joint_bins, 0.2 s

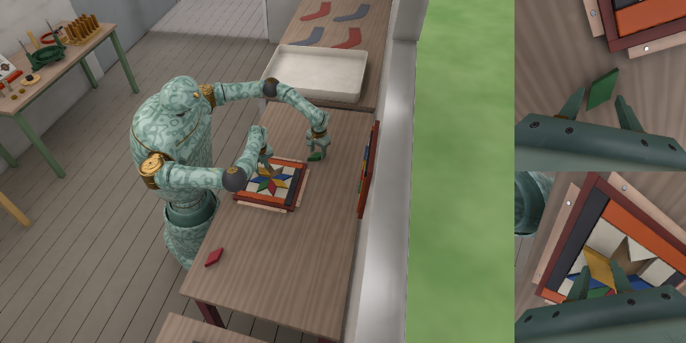R joints 107 1 -98 98 122 -97 -8, 412 72 58, 0 0 -100, 71 71 0, 37. L joints 102 32 -98 66 122 -98 -56, 638 249 37, 0 0 -100, -87 50 0, 56. Torso joints 218. Base. Camera 822 -946 1242, -26 62 -74, 95 30 -9

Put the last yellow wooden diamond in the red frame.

125 127 126 127 124 130 127 72 127 128 128 128 127 129 127 130 128 128 128 128
